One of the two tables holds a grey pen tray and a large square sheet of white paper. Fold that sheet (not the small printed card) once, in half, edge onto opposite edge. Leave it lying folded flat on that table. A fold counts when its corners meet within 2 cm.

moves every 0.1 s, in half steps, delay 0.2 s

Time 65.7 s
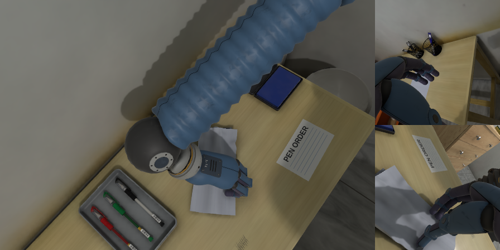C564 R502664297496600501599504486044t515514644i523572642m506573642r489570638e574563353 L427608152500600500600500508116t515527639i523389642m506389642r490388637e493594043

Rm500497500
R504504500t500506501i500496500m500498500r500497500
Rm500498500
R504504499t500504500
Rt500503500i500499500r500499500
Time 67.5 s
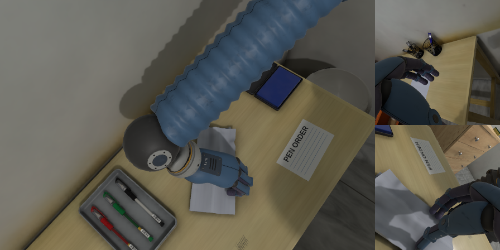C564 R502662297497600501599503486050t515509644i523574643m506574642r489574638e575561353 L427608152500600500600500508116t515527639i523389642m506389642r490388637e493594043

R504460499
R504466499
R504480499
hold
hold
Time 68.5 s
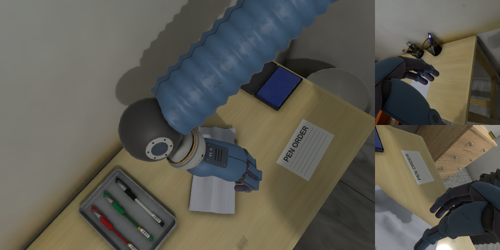C564 R505648296497600501599503486058t514505644i523578643m506578642r489579638e579550351 L427608152500600500600500508116t515527639i523389642m506389642r490388637e493594043

R537418486t500489500i500511500m500511500r500511500e538448483
R537418486t500490500i500511499m500511499r500511500e540450480
R537420486t500488499i500511500m500511500r500510500e540454480
R531432486t500488498i500511500m500511500r500510500e530466484
R522450490t500489497i500511500m500511500r500511500e520478490
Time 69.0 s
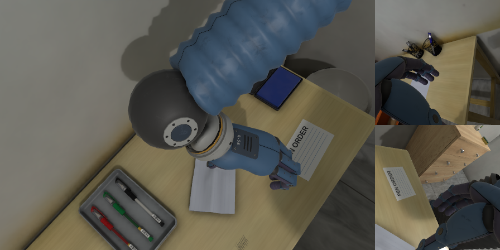C564 R515627292497600501599503486092t515489643i523595642m506596642r489596638e591533345 L427608152500600500600500508116t515527639i523389642m506389642r490388637e493594043

R513474495t500490497i500510500m500510500r500511499
hold
hold
hold
hold
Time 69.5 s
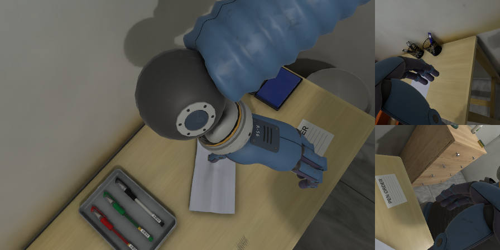C564 R518618290497600501599503486116t515474639i523611642m506611642r489612637e597526342 L427608152500600500600500508116t515527639i523389642m506389642r490388637e493594043

hold
hold
hold
hold
hold
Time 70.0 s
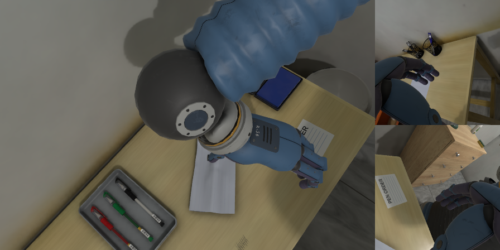C564 R518618290497600501599503486116t515473639i523611642m506611642r489612637e597526342 L427608152500600500600500508116t515527639i523389642m506389642r490388637e493594043

hold
hold
hold
hold
hold
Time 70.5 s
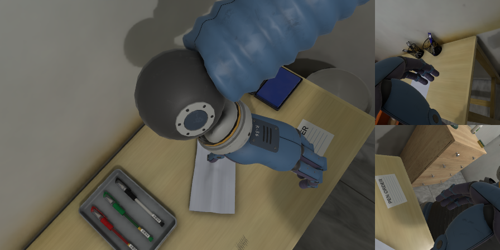C564 R518618290497600501599503486116t515473639i523611642m506611642r489612637e597526342 L427608152500600500600500508116t515527639i523389642m506389642r490388637e493594043

done
